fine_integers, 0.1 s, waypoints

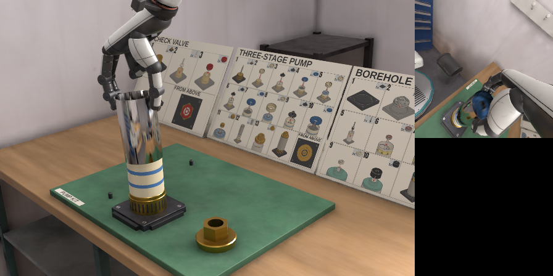R 564 142 280, 1 -8 -100, -23 97 -8, 77, tips 21 17 177, 34 115 178, 9 116 177, -14 60 80, -31 59 72. Base. Camera -61 -712 594, 65 67 -36, 71 -71 -4
56355,14186,27953,3630,-31176,1297,7735,2119,1681,17662,3399,11525,17793,903,11567,17749,-1436,5995,7970,-3107,5917,7225,0,0,0

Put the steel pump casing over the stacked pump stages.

56349,14010,27451,3634,-31164,1243,6301,2235,3662,17453,3277,10375,17699,894,10607,17566,-1470,6037,7954,-3046,5911,7211,37,12,0
